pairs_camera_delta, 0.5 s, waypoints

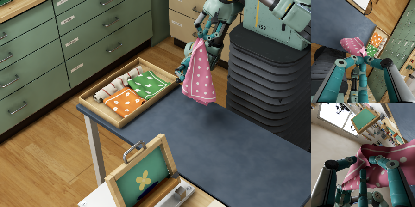R 127 -86 1812, -15 52 -84, 98 19 -5, 34, tips 0 -25 147, 21 12 147, -22 12 146. L 160 -227 1647, -35 68 65, -91 -6 -42, 0, tips 0 9 145, 6 -3 142, -5 -4 143. Base. Camera 1324, -5 -75 -66

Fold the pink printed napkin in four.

R: position x=+2 y=+2 z=-2 rotation rx=-3.9 ry=+1.2 rz=+1.8 grip=+1 thumb thumb_x=+0 thumb_y=+0 thumb_z=+0 index index_x=+1 index_y=+0 index_z=+0 middle middle_x=-1 middle_y=+0 middle_z=+0 | L: position x=+0 y=+0 z=+0 thumb thumb_x=+0 thumb_y=-12 thumb_z=-7 index index_x=-12 index_y=+7 index_z=-8 middle middle_x=+12 middle_y=+8 middle_z=-8 | base forward=+0 left=+0 turn_left=+0.0
